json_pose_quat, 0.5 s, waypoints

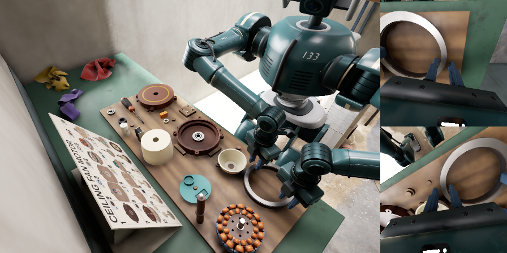R 335 102 873, 0 0 -100, 26 97 0, 26. L 372 248 872, 1 0 -100, 24 97 0, 26. Base. Camera 780 286 1485, -45 -55 -71, -76 64 -1
{"right": {"position": [0.335, 0.102, 0.873], "rotation": [0.002, -0.130, -0.992, -0.001], "gripper": 0.026}, "left": {"position": [0.372, 0.248, 0.872], "rotation": [0.003, 0.122, 0.993, 0.000], "gripper": 0.026}, "base": [0.000, 0.000, 0.000]}

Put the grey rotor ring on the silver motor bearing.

{"right": {"position": [0.335, 0.102, 0.863], "rotation": [0.004, -0.126, -0.992, -0.002]}, "left": {"position": [0.371, 0.247, 0.863], "rotation": [0.004, 0.127, 0.992, -0.001]}, "base": [-0.001, 0.000, 0.000]}
